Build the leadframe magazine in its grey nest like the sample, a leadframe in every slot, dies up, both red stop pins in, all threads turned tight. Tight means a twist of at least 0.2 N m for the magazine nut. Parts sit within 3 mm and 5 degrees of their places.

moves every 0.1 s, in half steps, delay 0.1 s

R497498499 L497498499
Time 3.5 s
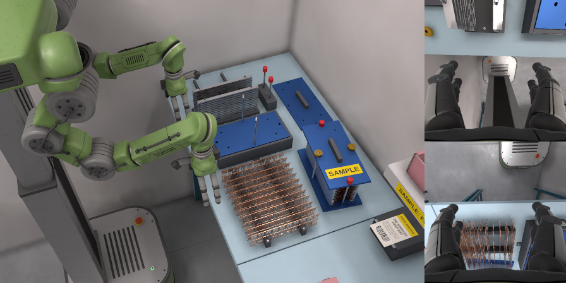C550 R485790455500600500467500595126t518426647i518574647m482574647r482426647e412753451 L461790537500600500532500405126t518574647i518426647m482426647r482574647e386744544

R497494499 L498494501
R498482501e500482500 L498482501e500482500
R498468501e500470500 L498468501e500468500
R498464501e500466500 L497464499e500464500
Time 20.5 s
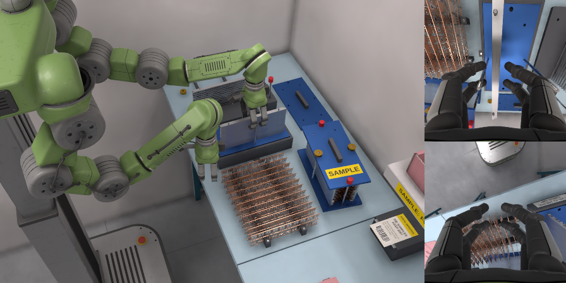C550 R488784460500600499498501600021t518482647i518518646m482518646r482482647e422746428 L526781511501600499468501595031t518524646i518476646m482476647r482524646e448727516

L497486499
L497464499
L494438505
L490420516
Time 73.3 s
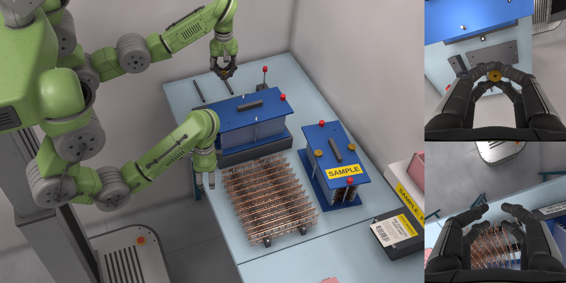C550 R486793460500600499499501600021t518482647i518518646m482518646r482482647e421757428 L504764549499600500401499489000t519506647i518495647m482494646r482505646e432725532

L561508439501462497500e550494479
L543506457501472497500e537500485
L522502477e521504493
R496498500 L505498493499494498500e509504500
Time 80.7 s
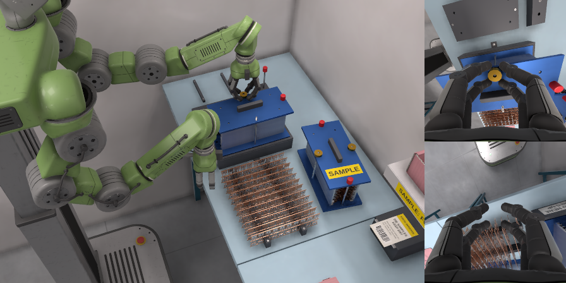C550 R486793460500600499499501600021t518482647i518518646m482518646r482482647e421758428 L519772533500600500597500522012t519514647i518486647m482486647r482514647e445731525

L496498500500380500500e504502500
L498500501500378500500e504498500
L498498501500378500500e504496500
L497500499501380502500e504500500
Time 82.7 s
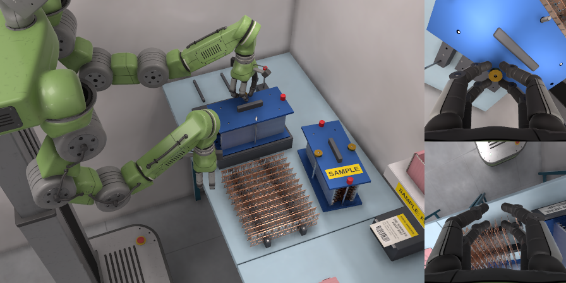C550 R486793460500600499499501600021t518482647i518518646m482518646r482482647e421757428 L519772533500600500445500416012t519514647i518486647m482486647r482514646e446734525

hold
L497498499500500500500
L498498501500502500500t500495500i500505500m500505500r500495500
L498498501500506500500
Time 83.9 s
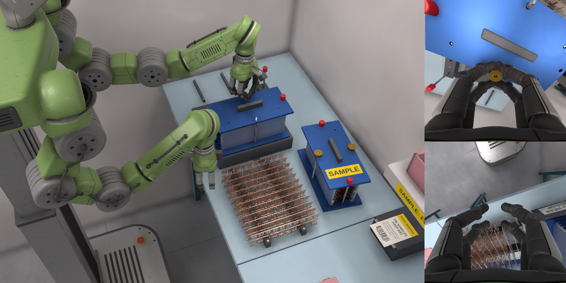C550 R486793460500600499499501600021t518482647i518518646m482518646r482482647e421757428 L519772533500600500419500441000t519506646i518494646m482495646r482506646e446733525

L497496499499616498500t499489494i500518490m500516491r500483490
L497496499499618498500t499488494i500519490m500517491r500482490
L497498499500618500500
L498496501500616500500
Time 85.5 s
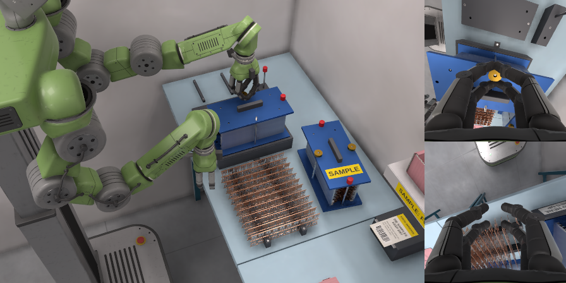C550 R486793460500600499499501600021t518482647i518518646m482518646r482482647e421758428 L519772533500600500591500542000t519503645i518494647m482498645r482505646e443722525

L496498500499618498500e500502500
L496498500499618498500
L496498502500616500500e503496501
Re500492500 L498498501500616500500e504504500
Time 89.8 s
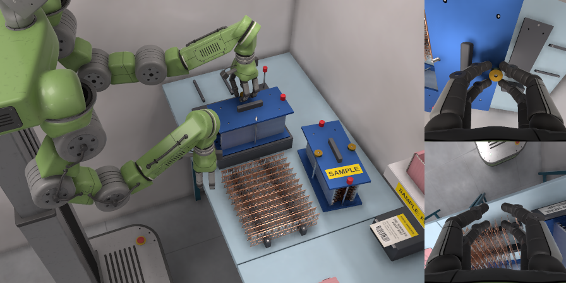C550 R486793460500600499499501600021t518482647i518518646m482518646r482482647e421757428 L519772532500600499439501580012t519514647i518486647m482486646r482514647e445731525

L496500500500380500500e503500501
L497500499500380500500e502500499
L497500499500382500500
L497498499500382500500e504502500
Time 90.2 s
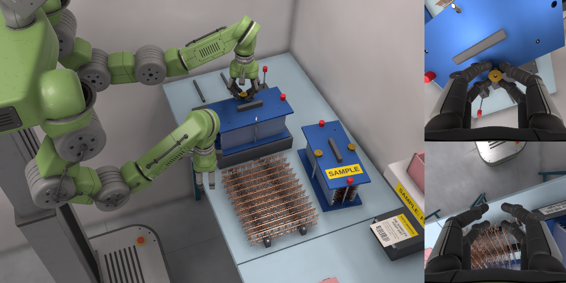C550 R486793460500600499499501600021t518482647i518518646m482518646r482482647e421757428 L519772533501600500400501507012t519514647i518486647m482486646r482514647e445732525

L497498499500382500500
L498498501500382500500
L496500502500388500500
L498496501500428500500
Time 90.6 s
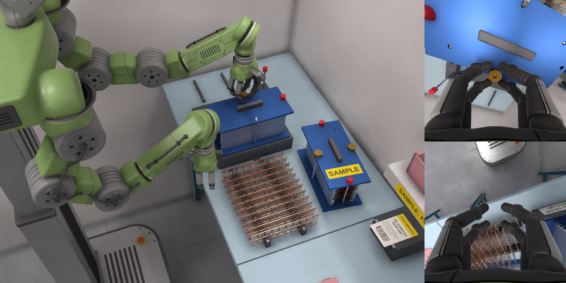C550 R486793460500600499499501600021t518482647i518518646m482518646r482482647e421757428 L519772533501600500429500430012t519514647i518486647m482486646r482514647e445734525

L497498499500472500500
hold
hold
L496498500500504500500t500497500i500504500m500502500r500497500
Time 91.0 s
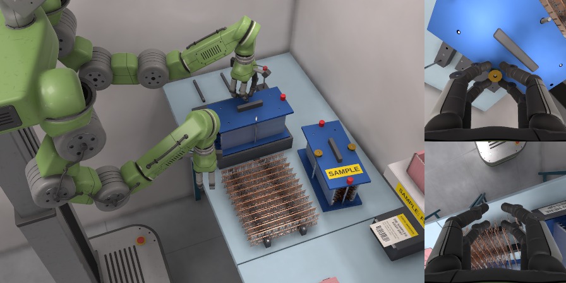C550 R486793460500600499499501600021t518482647i518518646m482518646r482482647e421757428 L519772532501600500446500416012t519514647i518486647m482486646r482514647e446735525

L496500500500508500500t500495500i500506500m500504500r500495500
L498500501500510500500t500495500m500504500r500495500
L498498501500512500500t500495500i500506499m500504500r500495500
L497498499500514500500t500495500i500505499m500504500r500495500
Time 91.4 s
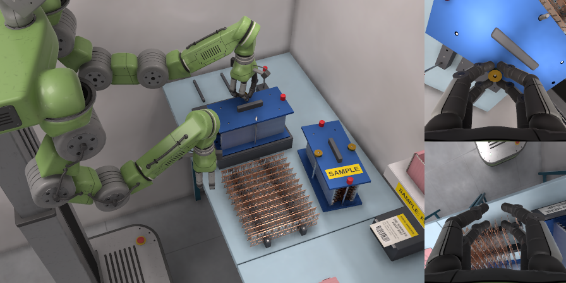C550 R486793460500600499499501600021t518482647i518518646m482518646r482482647e421757428 L519772533500600500441500419002t519509647i518491647m482489646r482510647e446735525

L497498499500524500500t500495500i500504500m500504500r500495500
L497498499500558500500i500503500m500505500
L497498499500594500500i500503499m500502500r500497499
L497498499499612498500t500495498i500508497m500506498r500492497
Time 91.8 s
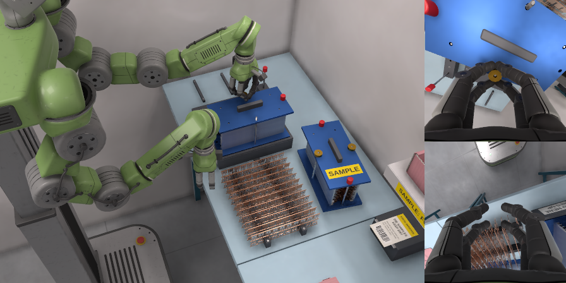C550 R486793460500600499499501600021t518482647i518518646m482518646r482482647e421757428 L519772533500600500414500449000t519506647i518493648m482493647r482507648e445733525

L498498501499616498500t500493496i500511495m500508496r500489495
L498498501500616500500t500488494i500518491m500515492r500482491
L497498499500616500500t500487493i500520489m500517491r500480489
L497498499500616500500t500485493i500522488m500519490r500478488
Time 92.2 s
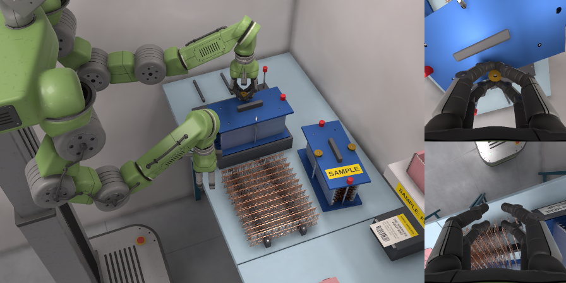C550 R486793460500600499499501600021t518482647i518518646m482518646r482482647e421757428 L519772533500600500402500519000t519505647i518494647m482494646r482506647e445731525

L497498499499616498500i500522488
L497496499499618498500
L497496499500618500500t500487493i500521489m500517491r500479489
L497498499500616500500i500520490m500516492r500481490
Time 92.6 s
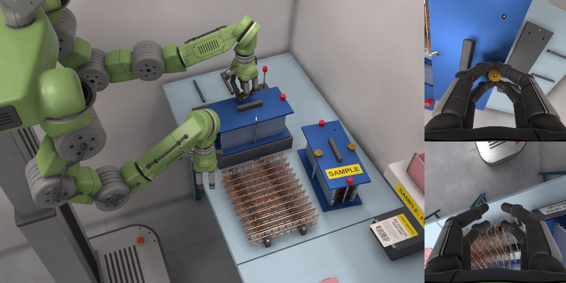C550 R486793460500600499499501600021t518482647i518518646m482518646r482482647e421757428 L519772533500600499449501586000t519504647i518494647m482495646r482505647e443727525

L497498499500616500500
L497496499499616498500i500521489m500517491r500480489
L497496499499616498500
L497498499499618498500e502494499
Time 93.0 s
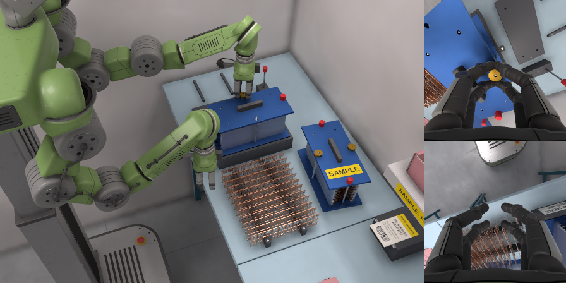C550 R486793460500600499499501600021t518482647i518518646m482518646r482482647e421757428 L519772533500600499529501596000t519504646i518493647m482495646r482505647e443723525

L497498499500618500500e504504500
L497498499500616500500
L497498499500616500500e502496499
L497498499499618498500i500522489e502502499
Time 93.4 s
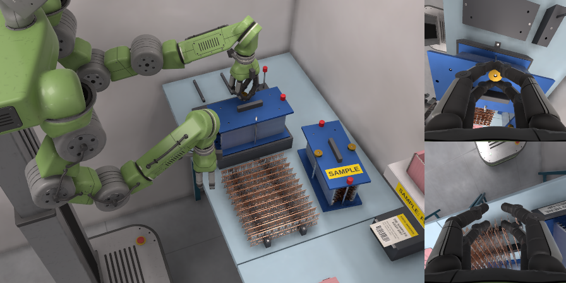C550 R486793460500600499499501600021t518482647i518518646m482518646r482482647e421757428 L519772533499600499590501543000t519504646i518493647m482495646r482505647e443722525

L497498499499618498500
L497496499499616498500e502498499
L497496499499616498500e503504501
L497498499499618498500e502504499
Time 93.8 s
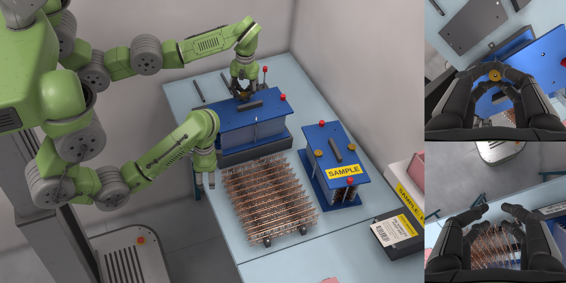C550 R486793460500600499498501600021t518482647i518518646m482518646r482482647e421757428 L519772533499600500592501462000t519504646i518493647m482495646r482505647e443721525

L497498499499618498500e502498499
L497498499500616500500e502498499
L497498499500616500500
Re503498501 L497498499499618498500e500498500
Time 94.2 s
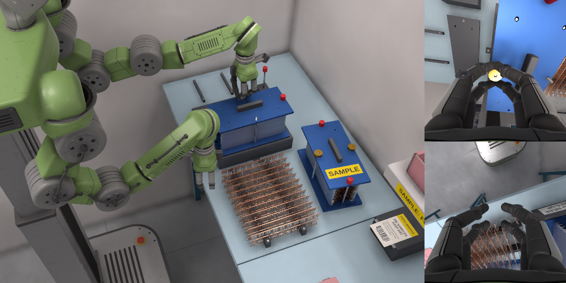C550 R486793460500600499498501600021t518482647i518518646m482518646r482482647e421757428 L518772533499600500534500406000t519504646i518493647m482495646r482505647e443722525

L497496499499610498500
L497496499499570498500
Re503498501 L497498499500528500500e503502501
L497498499t499489495i500519491m500514493r500482492
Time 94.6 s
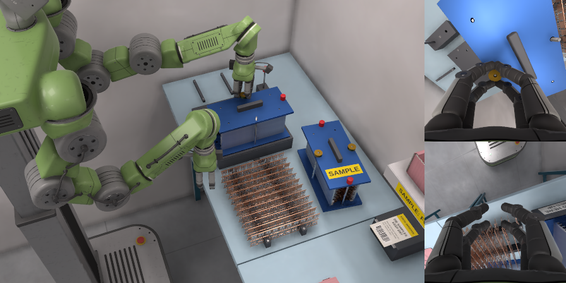C550 R486793460500600499499501600021t518482647i518518646m482518646r482482647e421757428 L519772533500600500472500404000t519504646i518493647m482495646r482505647e442720525

Lt499491495i500516492m500512494r500485493
hold
L497498499500494500500t500496497i500511494m500507496r500491495
L497498499500482500500t500504499i500501498m500498499r500501498
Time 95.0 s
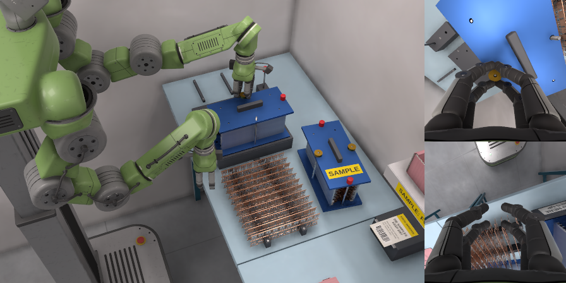C550 R486793460500600499498501600021t518482647i518518646m482518646r482482647e421757428 L519772533500600500472500404000t519504646i518493647m482494646r482505647e443721525

L497498499500444500500t500509500i500493499m500492500r500508499
L497496499500406500500m500492501r500508500
L497498499500386500500t500506501i500493501r500507501
L497498499500382500500i500496501m500497501
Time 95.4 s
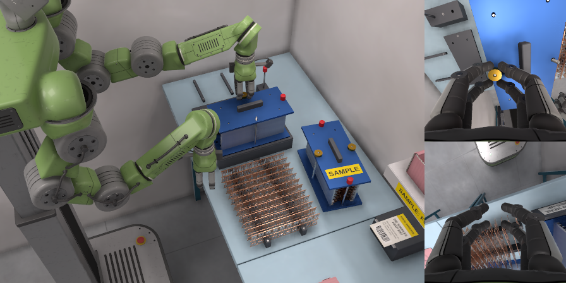C550 R486793460500600499499501600021t518482647i518518646m482518646r482482647e421757428 L519771532500600500519500402008t519512646i518488646m482488646r482512646e443723525

L497498499500380500500
L498498501501380502500
L498500501501382502500
L497498499500382500500
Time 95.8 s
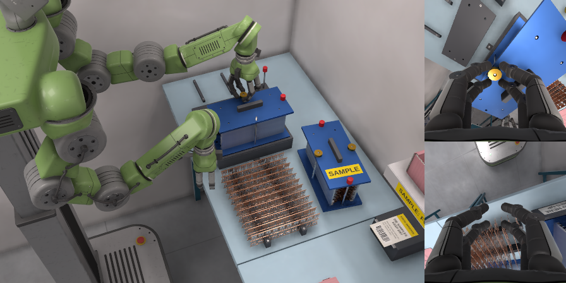C550 R486793460500600499499501600021t518482647i518518646m482518646r482482647e421757428 L519771532499600500587500450012t519514647i518486647m482486647r482514647e444728525

L497498499500382500500e503512501
L497498499501382502500
L497500499501382502500e503498501
L497500499500382500500
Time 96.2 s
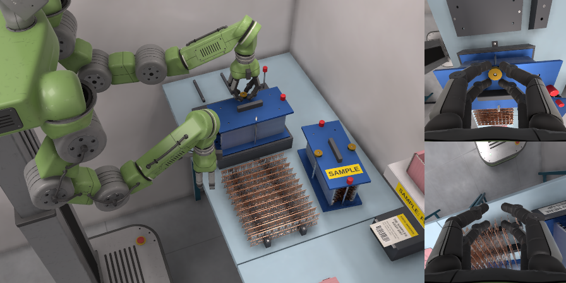C550 R486793460500600499498501600021t518482647i518518646m482518646r482482647e421757428 L519771532499600500595501532012t519514647i518486647m482486647r482514647e445731525

L497498499500382500500e502500499
L496500502501382502500e503500501
L498498501501382502500e503498501
L497498499500380500500e503502501
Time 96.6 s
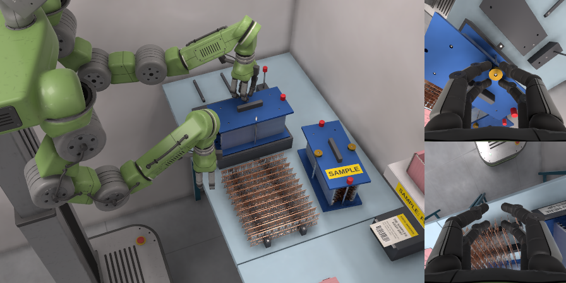C550 R486793460500600499499501600021t518482647i518518646m482518646r482482647e421756428 L519772532500600500529500596012t519514647i518486647m482486647r482514647e445731525

L497496499500380500500e502500499
L496498500500380500500e502500499
L496500500500382500500e502500499
L497500499500382500500e500500500
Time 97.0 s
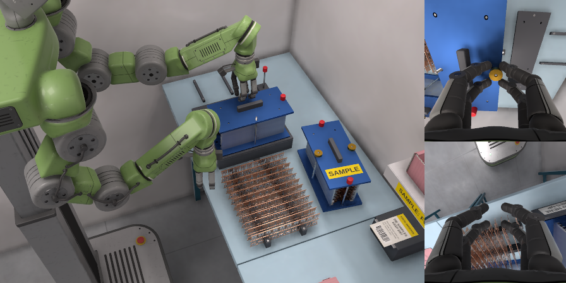C550 R486793460500600499499501600021t518482647i518518646m482518646r482482647e421756428 L519771532500600500456500590012t519514647i518486647m482486647r482514647e445731525

L497498499500382500500e503498501
L498498501500382500500e503500501
L498498501500380500500e503500501
L497498499500380500500
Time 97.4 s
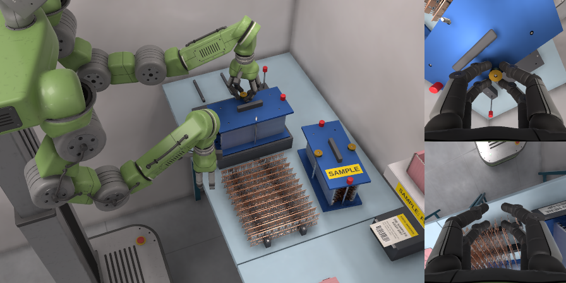C550 R486793460500600499499501600021t518482647i518518646m482518646r482482647e421756428 L519772532500600500404500527012t519514647i518486647m482486647r482514647e445731525

L497498499500382500500e504502500
L497500499500382500500
L496498502500380500500
L496498500500388500500
